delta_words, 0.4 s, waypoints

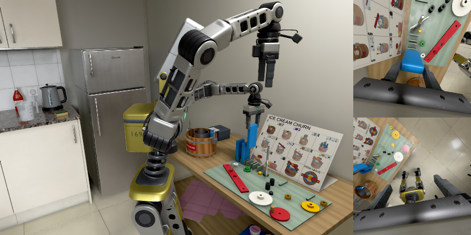R 292 137 824, 0 100 0, -13 0 -99, 110. L 404 460 1272, 0 100 0, -88 0 -48, 55. Base. Camera 712, -1 30 95, 100 2 0

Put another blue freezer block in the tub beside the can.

R right 0 L left 41 up 43 away 47 cw 6 close 10 B500500500
